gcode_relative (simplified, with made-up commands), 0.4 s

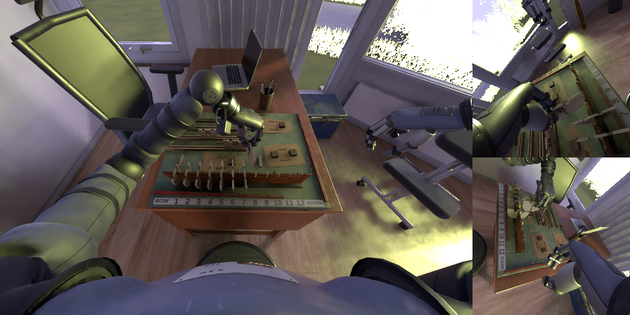R 383 -368 251, 0 0 -100, 65 76 0, 20, tips 15 29 125, 24 64 125, 6 64 125, -10 40 66, -21 39 60. L 465 -40 177, 1 0 -100, -21 98 0, 0, tips 15 -39 124, 24 -54 125, 6 -54 125, -10 -42 56, -22 -42 51. Base. Head 0 54. Camera 133 0 568, 58 0 -82, 0 -100 0

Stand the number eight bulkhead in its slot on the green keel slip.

T1 G91 G1 X0.0 Y0.0 Z0.0 A0.0 B0.0 C0.0 S19.8
T2 G91 G1 X-36.4 Y-25.0 Z-11.7 A-0.2 B-0.1 C-10.5 S0.0
